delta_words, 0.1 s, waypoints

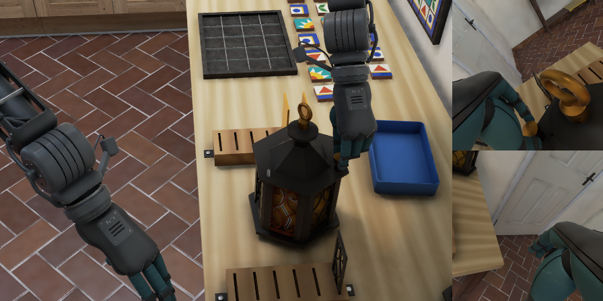R -125 747 510, 1 100 0, 77 -1 -63, 96, tips 15 -12 123, 21 106 124, 4 106 125, -13 107 122. L 209 756 777, 0 100 -2, -15 2 99, 10, tips 16 -28 124, 19 -62 126, 7 -45 63, -10 -43 56. Base. Camera 1752, 0 69 72, 100 0 0

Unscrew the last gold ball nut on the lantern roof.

R away 1 L left 2 down 2 away 1 tipaway 0 close 10t500496499i500505499m500501501r500501501 B500500500
